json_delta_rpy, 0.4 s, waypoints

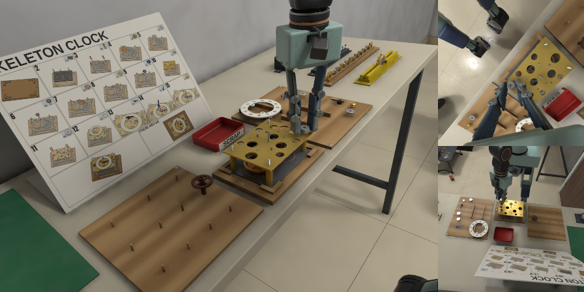R 403 -65 76, 1 0 -100, 57 82 1, 23. Base. Camera 130 451 396, 60 -60 -53, -75 -65 -11

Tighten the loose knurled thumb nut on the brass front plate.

{"arm": {"position": {"x": -0.8, "y": 0.6, "z": -1.1}, "rotation": {"roll": -0.4, "pitch": 0.4, "yaw": 4.9}, "grip": 0.24}}
